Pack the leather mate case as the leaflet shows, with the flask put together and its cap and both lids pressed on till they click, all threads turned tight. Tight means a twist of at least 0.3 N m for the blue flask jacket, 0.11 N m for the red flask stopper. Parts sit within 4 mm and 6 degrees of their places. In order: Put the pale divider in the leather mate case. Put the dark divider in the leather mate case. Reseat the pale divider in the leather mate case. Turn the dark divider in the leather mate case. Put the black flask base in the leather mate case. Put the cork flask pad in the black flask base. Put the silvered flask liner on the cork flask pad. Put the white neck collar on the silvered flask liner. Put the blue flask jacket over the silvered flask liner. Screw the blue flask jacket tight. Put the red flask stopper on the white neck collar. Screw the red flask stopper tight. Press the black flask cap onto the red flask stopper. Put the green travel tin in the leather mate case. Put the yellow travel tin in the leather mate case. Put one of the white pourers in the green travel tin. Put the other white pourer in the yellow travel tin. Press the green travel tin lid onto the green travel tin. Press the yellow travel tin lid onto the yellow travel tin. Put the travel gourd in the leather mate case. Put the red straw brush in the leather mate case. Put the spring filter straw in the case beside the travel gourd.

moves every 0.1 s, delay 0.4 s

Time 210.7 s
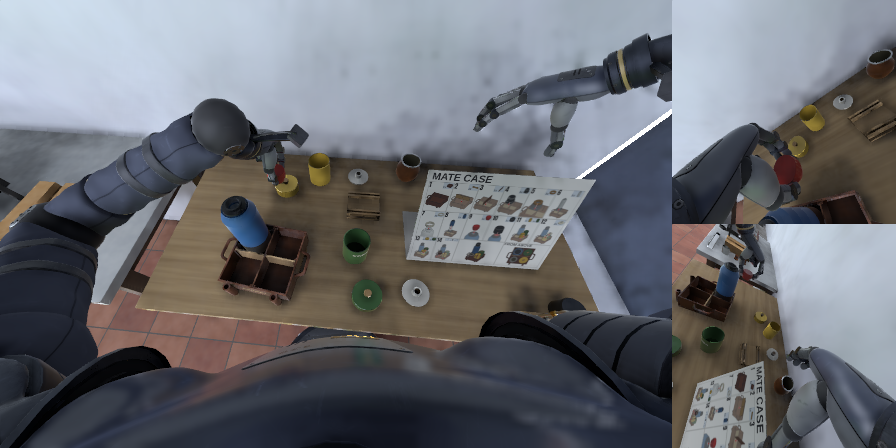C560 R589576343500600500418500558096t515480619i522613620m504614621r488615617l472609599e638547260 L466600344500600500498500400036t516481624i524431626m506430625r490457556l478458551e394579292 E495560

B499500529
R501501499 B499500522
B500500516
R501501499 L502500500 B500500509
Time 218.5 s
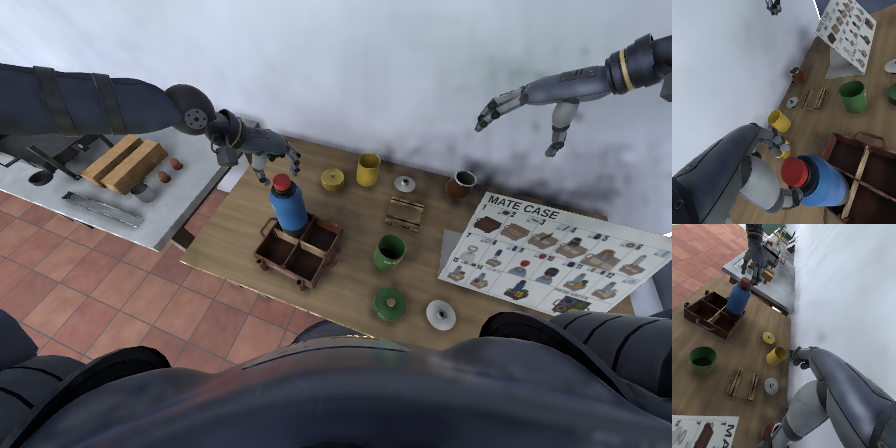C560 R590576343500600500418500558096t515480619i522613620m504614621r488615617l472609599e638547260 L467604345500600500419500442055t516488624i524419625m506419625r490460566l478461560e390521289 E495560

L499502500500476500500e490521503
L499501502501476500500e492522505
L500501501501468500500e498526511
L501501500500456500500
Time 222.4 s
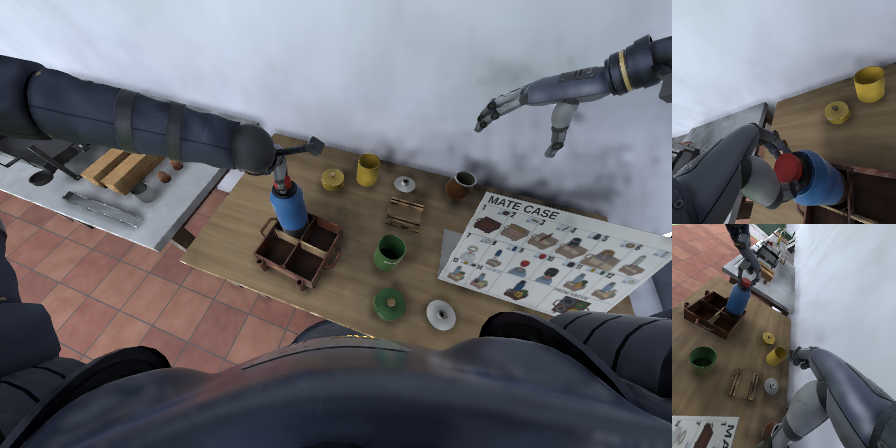C560 R590576343500600500418500558096t515480619i522613620m504614621r488615617l472609599e638547260 L467609345500600500510500400035t515478624i524429625m506429625r490457556l478459551e400526299 E495560

L500502500500524499500
L500501500501521500500e503493499
L500501500501520500500e491515499
L501502500500521500500e481535498
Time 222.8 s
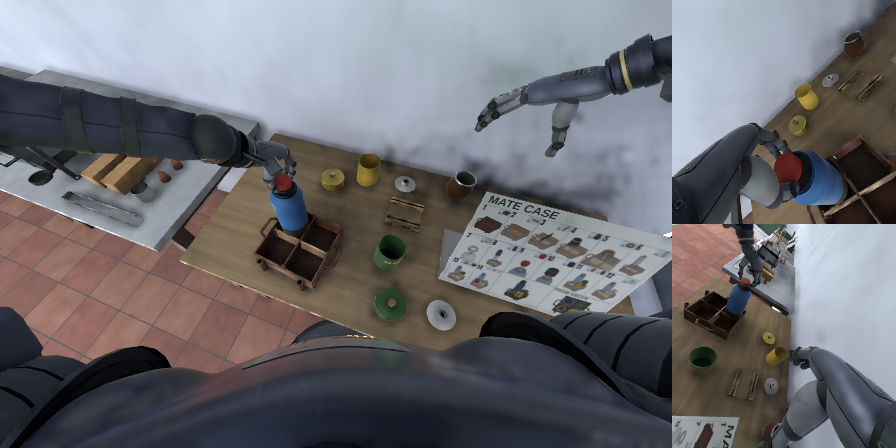C560 R590576343500600500418500558096t515480619i522613620m504614621r488615617l472609599e638547260 L467609345500600499442499419035t515478624i524429625m506429625r490457555l478459551e392521291 E495560

L500502500500526500500
L499501499500530500500
L501501499500533500500
L501502500500540500500
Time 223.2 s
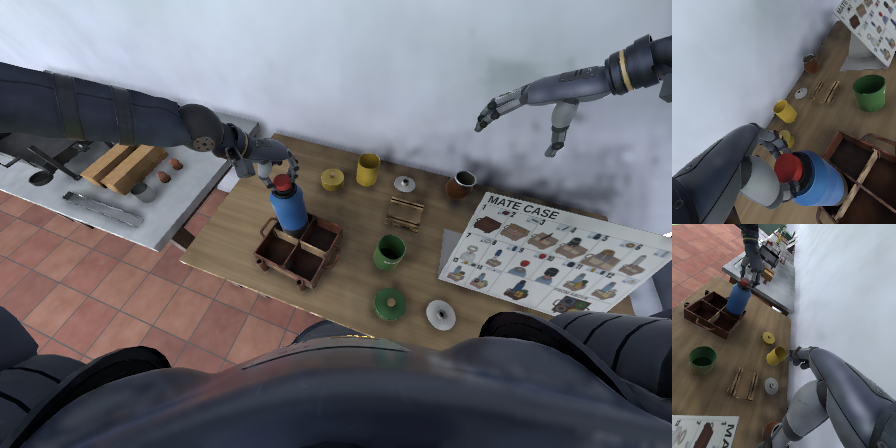C560 R590576343500600500418500558096t515480619i522613620m504614621r488615617l472609599e638547260 L467609345500600500419500441035t515479624i524429625m506429625r490457555l478459551e389526291 E495560

L501502500500547500500e519524521
L501502499500550500500
L501502499500550500500e534510527
L500502499500550500500
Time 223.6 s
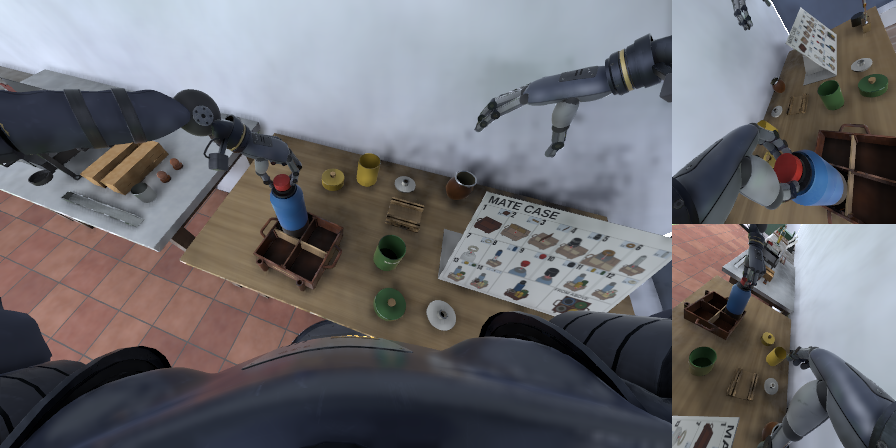C560 R590576343500600500418500558096t515480619i522613620m504614621r488615617l472609599e638547259 L467609345500600500403500476035t515479624i524429625m506429625r490457555l478459551e387538292 E495560

L500502499500550500500e541502525
L500502499500550501500
L500502500500551501500
L500502500500551501500e540495515
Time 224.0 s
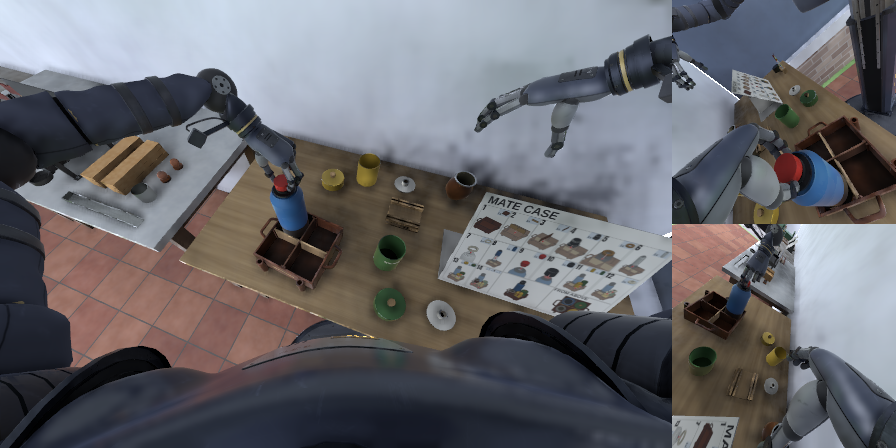C560 R590576343500600500418500558096t515480619i522613620m504614621r488615617l472609599e638547259 L467609345500600500411500546035t515479624i524429625m506429625r490457555l478459551e398547301 E495560

L500502499501550501500
L499502500501550501500
L499501500501547501500t502483496i498508498m500507498e520491505
L499501500501529502500t500494499i499503499m500502499
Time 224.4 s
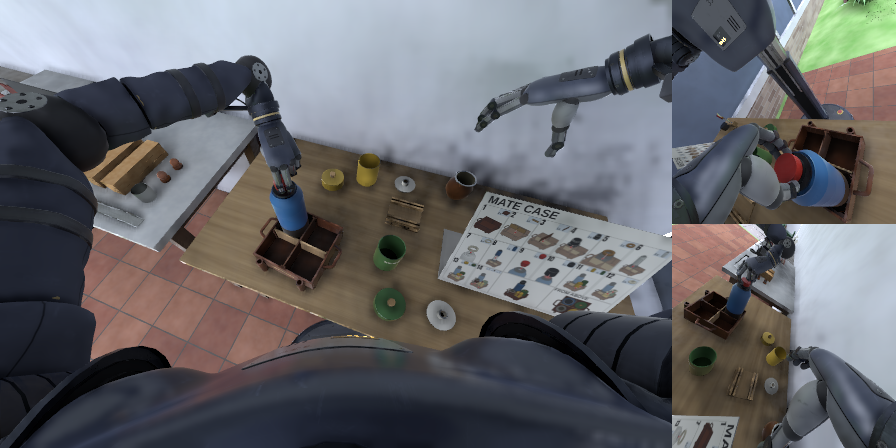C560 R590576343500600500418500558096t515480619i522613620m504614621r488615617l472609599e638547259 L467609345501600499468501595035t515479624i524429625m506429625r490457555l478459551e415549311 E495560

L499501500501511502500t499501500i500499500m500499500
Lt499502500i501498500m500498500
Lt499503500i500497500m500497500
Lt499504500i500496500m500496500
